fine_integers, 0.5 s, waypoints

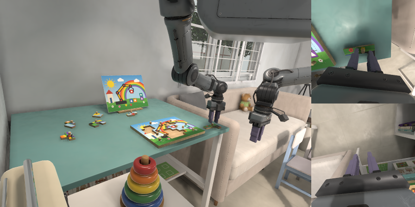R 290 -136 72, 0 0 -100, -81 59 0, 28. L 515 45 43, 0 0 -100, 51 -86 0, 28. Base. Camera -552 104 408, 92 27 -27, 30 -95 8
29016,-13552,7161,-14201,28007,20,2759,51498,4535,4260,30266,8365,-10,2758,0,0,0

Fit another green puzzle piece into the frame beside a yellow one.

29025,-13558,7164,-14200,28008,21,2759,51537,4642,2681,30248,8354,-3,0,11,-3,-1
